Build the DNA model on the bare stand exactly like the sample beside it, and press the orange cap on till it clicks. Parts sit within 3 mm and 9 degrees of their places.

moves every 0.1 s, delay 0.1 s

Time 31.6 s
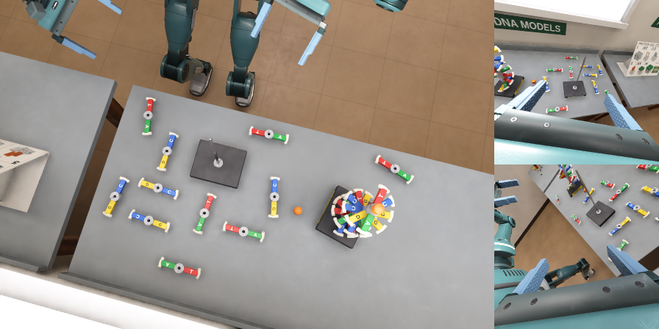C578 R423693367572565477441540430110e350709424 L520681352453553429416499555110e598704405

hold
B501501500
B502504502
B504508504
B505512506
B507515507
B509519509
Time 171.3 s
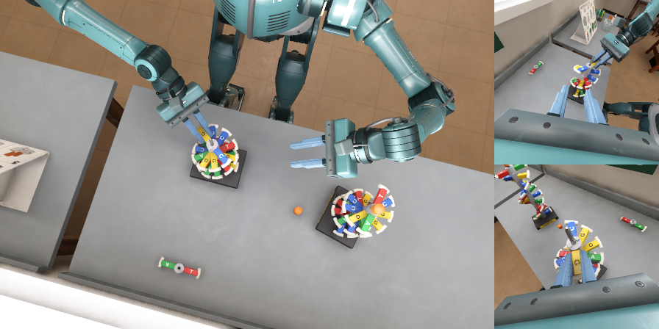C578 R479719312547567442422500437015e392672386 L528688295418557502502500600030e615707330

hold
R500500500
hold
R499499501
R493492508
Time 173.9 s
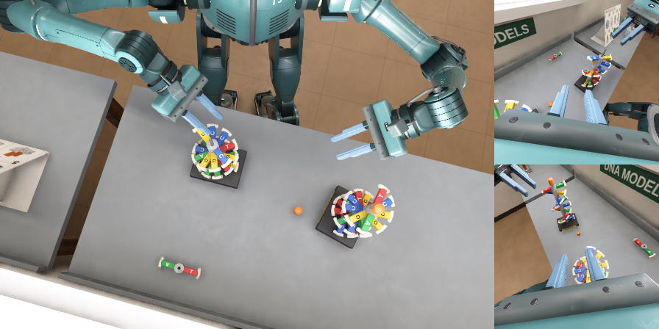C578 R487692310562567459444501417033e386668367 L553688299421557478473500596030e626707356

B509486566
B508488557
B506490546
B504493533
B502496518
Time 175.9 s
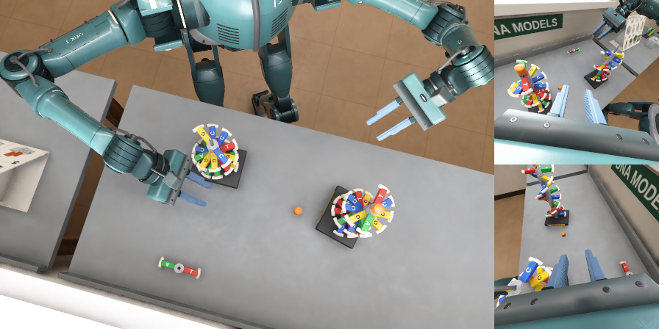C578 R479713273568567471468492406033e385684338 L572688308429557460451500587030e629707383

R475533470497499501500
R475534470497499501500
R475534470497499501500
R476534470497500501500
R475535470497500501500
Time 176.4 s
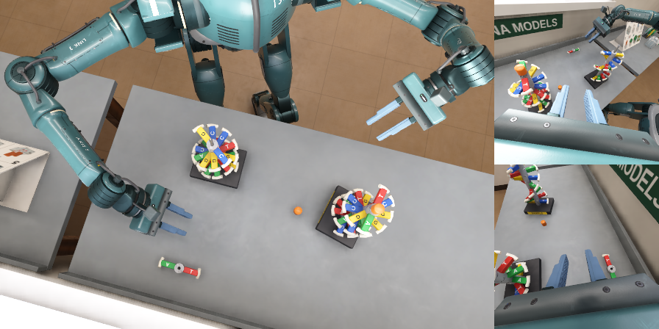C578 R465732257568567469470486406033e385689336 L572688308429557460451500587030e629707383

R475535470497499501500
R475535470497499501500
R476534471497499501500
R476534471497499501500
R479532474497499501500
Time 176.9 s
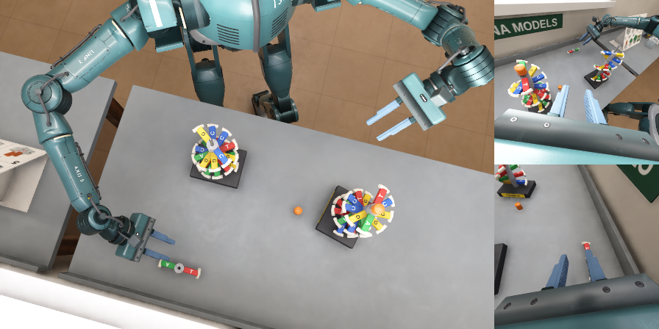C578 R451751242567566467472481406033e390696330 L572688308429557460451500587030e629707383

R482529479497500501500
R488523485
R493517492
R497510496
hold
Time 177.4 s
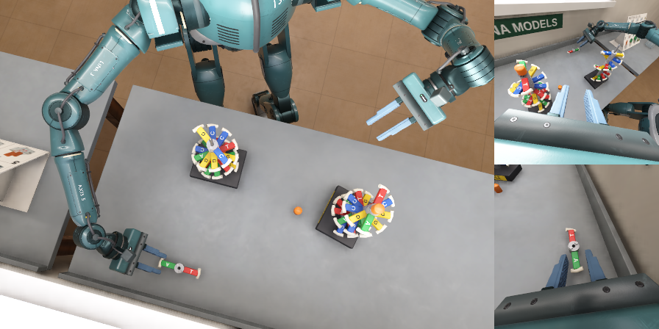C578 R444764233567566465472478406033e398705323 L572688308429557460451500587030e629707383

hold
hold
R505510499500500500491
R510521497
R512524497
R509520497e512508494
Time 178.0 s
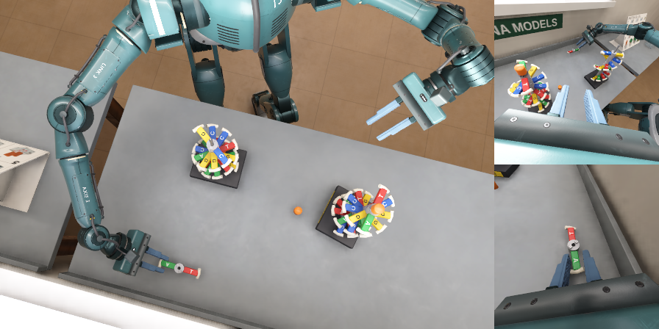C578 R447769232567566465472478406024e402709321 L572688308429557460451500587030e629707383

R506514498499500500500
R504510499
R502505500
hold
hold
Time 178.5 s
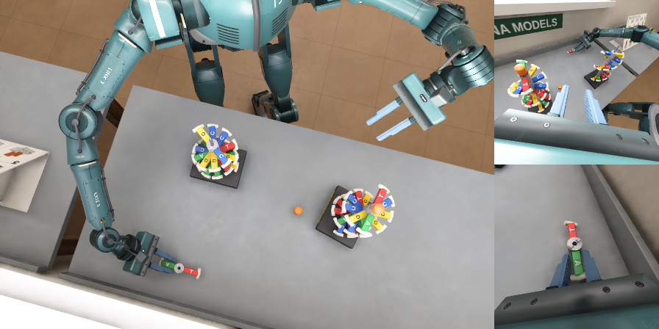C578 R449775232567566465473477407024e404711320 L572688308428557460451500587030e629707383

hold
R500500500500500500476
hold
hold
hold
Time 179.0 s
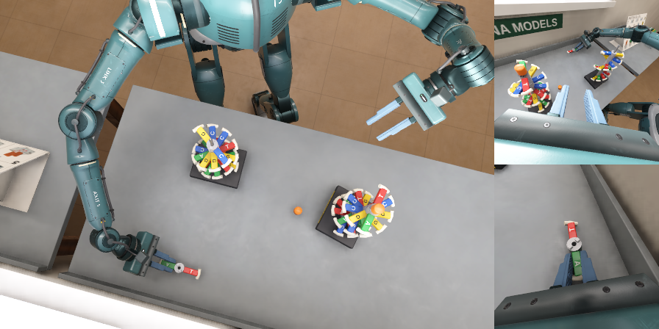C578 R449775232567565464473477407015e404711320 L572688308428557460451500587030e629707383

R500499500 L498500499500500500503
R500485500 L490498499500502500500
R501468501500499500500 L480495498500504499500
R504459508500498500500 L471492497501506498500
R508458517500497500500 L466491496501507498500
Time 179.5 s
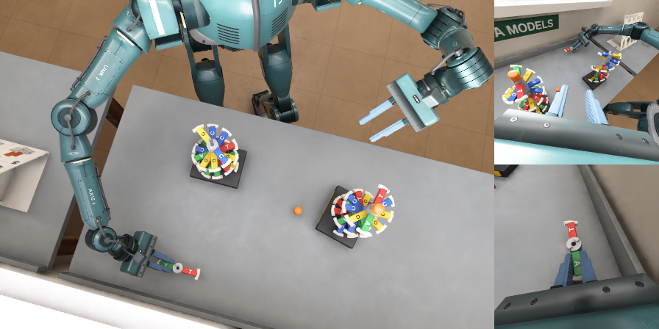C578 R449766232567566465473477406015e402707321 L566687308428558463455500589033e628707380

R512459525500497500500 L464491496501508499500
R514462530500496500500 L465492496501508499500
R516463533501496500500 L465491496501508499500
R516464533501496499500e483482517 L465491496500507498500e490495484
R516463533500496499500 L464491496500507498500e480489474
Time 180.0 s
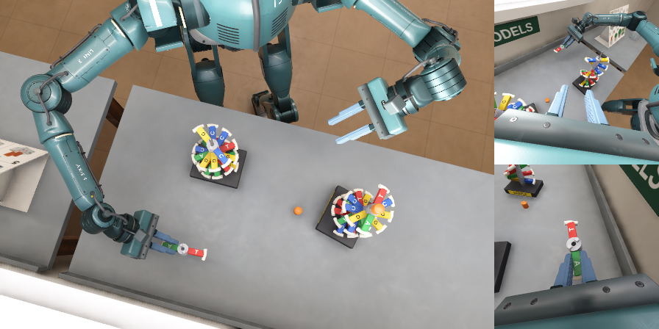C578 R457745247569566469479478405015e390696330 L547682306425561475468500595033e620703365

R516464533500496500500 L465490496501508498500
R516464533501496500500 L464490495501508499500
R516464533501496500500 L465492496500507499500
R516464533500495500500 L465492496500507498500
R516464533500495500500 L464491496500508498500
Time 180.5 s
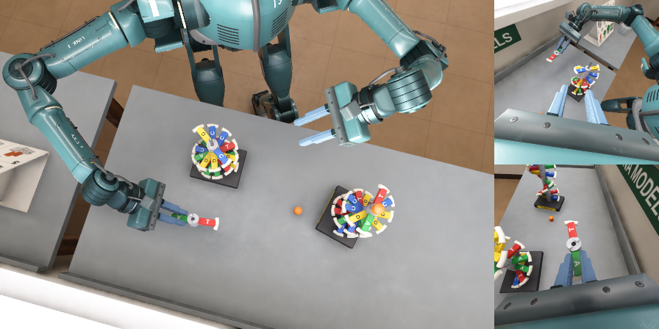C578 R466725265571566474485478404015e383689339 L528677304424564486482500598033e608696351

R516465533500496499500 L464491496500508499500
R517464534500496499500 L465492496500507499500
R516464533500496500500 L467493496500507499500
R516463533501496500500 L469493497500506499500
R516464533501496500500 L474496497500505499500
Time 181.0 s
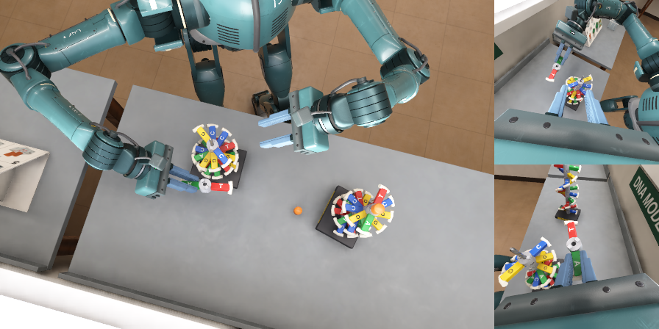C578 R475706282573565479492478403015e381687343 L509673302425566498496499600033e592689342

R516465533500496500500e502487500 L479498497499504499500
R515469530500497500500 L486503498
R513473526500497499500 L492506499500501500500
R510479519 L497505499
R506485513500498500500
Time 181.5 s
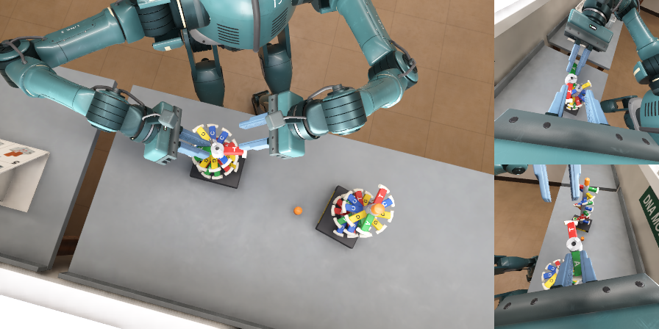C578 R483688298574565484498478402015e382680342 L501674301426567501502500600033e584686339

R503492507
hold
hold
R500500500
R500500500501500500500
R500500500507500500500 L500496500
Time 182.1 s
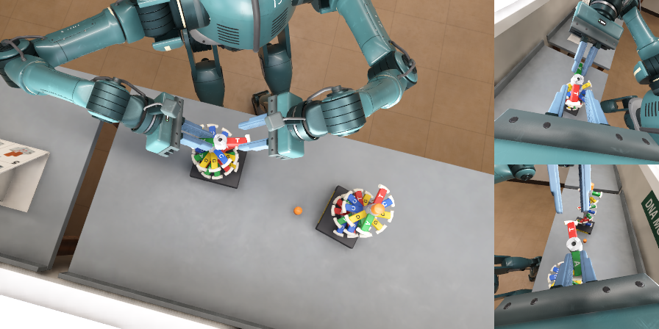C578 R484686300574565485499478402015e383679342 L501674301426567501501500600033e584686339

R500500500513500501500 L500493500
R500501500516500502500
R500501500515501503500 L500501500
R499500499509501502500 L500505500
L500507500
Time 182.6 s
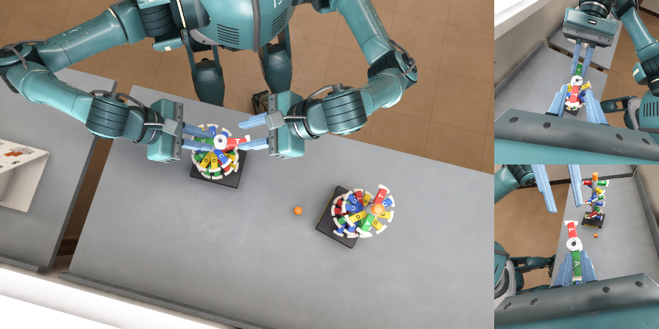C578 R484686300572569500499501400015e386677338 L501672301426567501501500600033e584685338

R500500500
hold
hold
L494511500500499500497
L489521500
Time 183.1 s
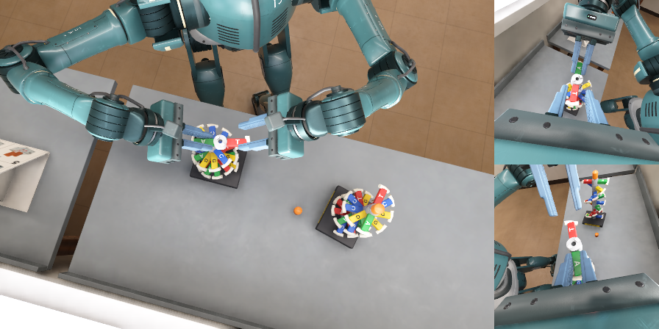C578 R484686300572569500499502400015e386677338 L500675301426567501501500600030e584688338

L488523500
L490519500
L493514501
L495509500499500500500
L498505500
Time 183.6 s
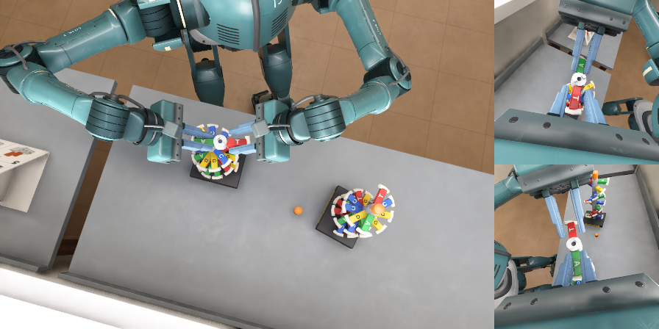C578 R484686300572569500499502400015e386677338 L495684301426567500500500600030e584693338

hold
hold
L500500500500499500470
hold
hold
hold
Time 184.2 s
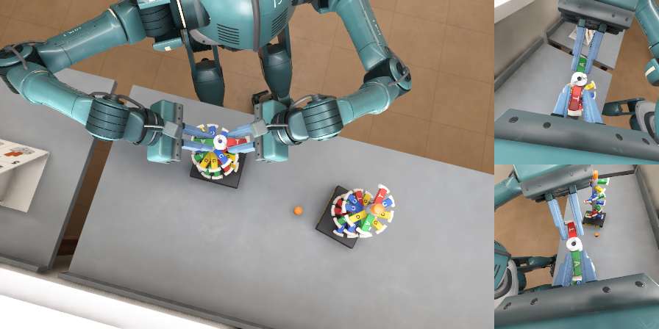C578 R484686300572569500499502400015e386677338 L495685301426567499500500600018e584694338

hold
hold
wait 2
R500500500501500500515
hold
hold
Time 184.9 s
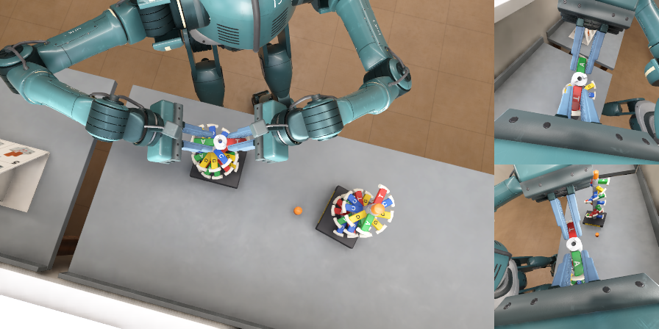C578 R484686300572569501499502400025e386677337 L495685301426567499500500600015e584694338

hold
R495496500
R486489500
R477482500
R471477500
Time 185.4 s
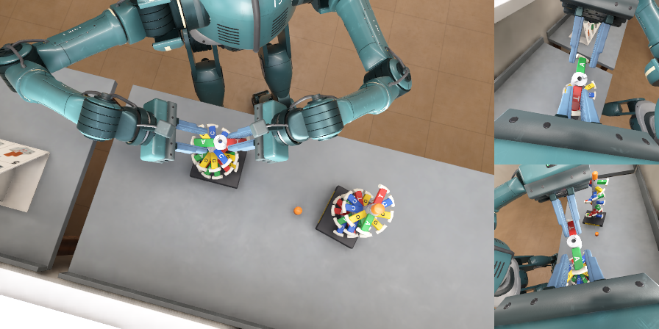C578 R478682300572569501499502400030e385678339 L495685301426567499500500600015e584694338

R471477500 L495504503500504500500
R475480500 L487511508500510500500
R480485500 L483518511501515500500
R485489499 L485523511501516500500
R490492500 L490523508500513500500
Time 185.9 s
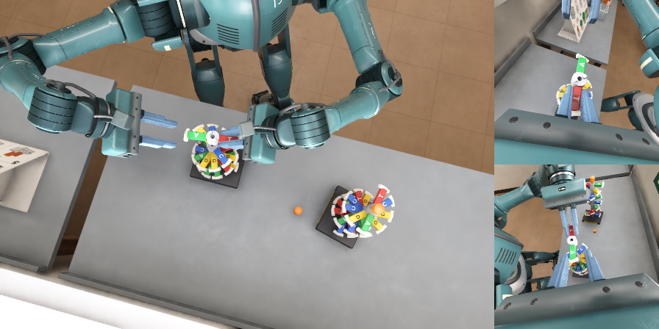C578 R467673300572569501499502400030e383678342 L490691304426567512516500599015e580696337

R496496500 L495521505500508500500
L499515502
L500507500500501500500
hold
hold
